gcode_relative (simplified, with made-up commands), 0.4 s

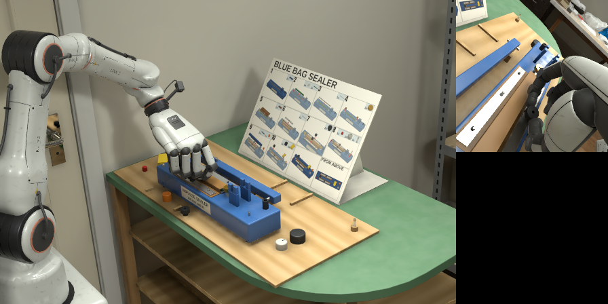R 548 99 80, 1 -2 -100, 14 -99 2, 4, tips 15 48 155, 34 84 157, 9 63 98, -14 59 88, -31 58 79. Base. Camera -321 -1293 960, 52 73 -44, 80 -60 -5

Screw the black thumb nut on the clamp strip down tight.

G91 G1 X0.0 Y0.0 Z0.0 A0.0 B0.0 C0.0 S0.0
M100 (thumb) 5.4 -0.4 -1.0
M100 (index) -5.7 0.9 -0.6
